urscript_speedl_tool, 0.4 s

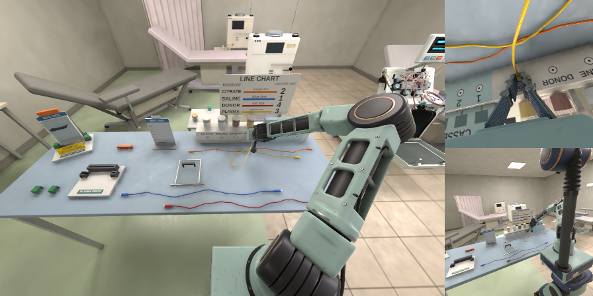R 175 608 687, -1 73 68, -100 0 -2, 11. Base. Camera 675, 0 71 70, 100 0 0

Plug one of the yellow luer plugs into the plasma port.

speedl(in_tool([-0.003, 0.000, 0.003, 0.00, -0.01, 0.00]), a=5)
rq_move(254)
set_base([0.000, 0.000, 0.000])
